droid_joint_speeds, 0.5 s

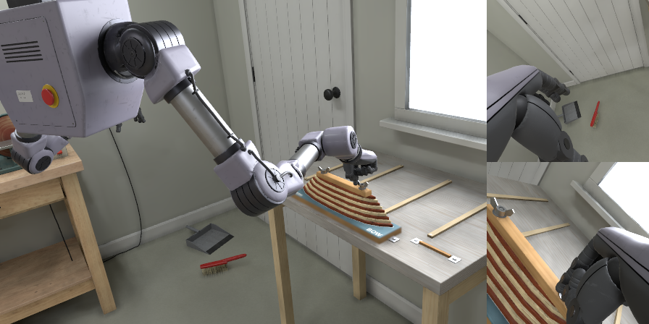R joints -1 33 94 24 -46 12, 514 -476 130, 17 -2 -99, 98 -11 17, 0, tips 21 43 80, 20 43 123, 5 43 75, -11 40 66, -27 38 60. L joints 4 31 130 26 -92 19, 459 354 294, 1 0 -100, -100 1 -1, 96, tips 15 12 123, 26 -105 124, 5 -106 125, -16 -106 122, -39 -100 104. Torso joints 657. Base. Camera -576 -797 661, 78 51 -36, 50 -86 -13

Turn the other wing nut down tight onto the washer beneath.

[0.08, 0.09, -0.17, 0.18, 0.07, -0.12, 1.00, 0.000, 0.000, 0.000, -0.001, 0.005, 0.003, 0.000, 0.000, 0.000, 0.000, 0.000, 0.000, 0.000, 0.000, 0.000, 0.00, 0.00, 0.00, 0.00, 0.00, 0.00, 0.00, 0.000, 0.000, 0.000, 0.000, 0.000, 0.000, 0.000, 0.000, 0.000, 0.000, 0.000, 0.000, 0.000, 0.000, 0.000, 0.000, 0.000, 0.000, 0.000]
